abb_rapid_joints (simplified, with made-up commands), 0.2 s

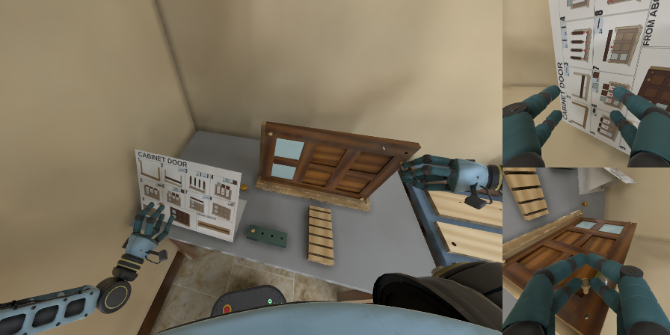R joints -23 46 60 90 109 -99 -76, 352 -509 1079, 58 65 -49, 25 43 87, 0, tips 19 -6 131, 19 7 130, -19 12 131, -19 -14 131. L joints 51 75 -121 115 89 65 -32, 411 246 937, 92 -38 0, 0 0 -100, 66, tips 18 41 131, 19 -41 131, -19 -41 131, -19 41 131. Torso joints 768. Base. Camera 127 -13 1463, 63 -10 -77, -16 -99 0
T_ROB_R: MoveAbsJ [-23.2,46.0,59.7,90.2,108.6,-99.1,-75.8], v10, fine, tool0;
T_ROB_R: g_MoveTo 0.0;
T_ROB_R: Set_thumb [18.7,-6.3,130.6];
T_ROB_R: Set_index [18.6,7.0,130.2];
T_ROB_R: Set_middle [-18.6,12.1,131.0];
T_ROB_R: Set_ring [-18.6,-14.0,130.8];
T_ROB_L: MoveAbsJ [50.7,74.7,-120.5,114.6,89.5,65.1,-32.0], v10, fine, tool0;
T_ROB_L: g_MoveTo 66.0;
T_ROB_L: Set_thumb [18.2,41.3,131.0];
T_ROB_L: Set_index [18.6,-40.9,131.1];
T_ROB_L: Set_middle [-18.6,-40.9,130.7];
T_ROB_L: Set_ring [-18.6,41.3,131.2];
Set_torso [767.5];
Set_base [0.0,0.0,0.0];

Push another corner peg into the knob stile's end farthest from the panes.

T_ROB_R: MoveAbsJ [-20.6,47.9,59.6,85.6,107.9,-98.2,-80.8], v150, fine, tool0;
T_ROB_R: Set_thumb [18.7,-5.0,129.2];
T_ROB_R: Set_index [18.6,4.4,129.1];
T_ROB_R: Set_middle [-18.6,6.3,128.9];
T_ROB_R: Set_ring [-18.6,-8.4,128.7];
T_ROB_L: g_MoveTo 65.8;
T_ROB_L: Set_thumb [18.2,41.1,131.0];
T_ROB_L: Set_index [18.6,-40.9,131.2];
T_ROB_L: Set_middle [-18.6,-41.9,130.7];
T_ROB_L: Set_ring [-18.6,41.2,131.3];
Set_base [-0.1,0.0,0.0];
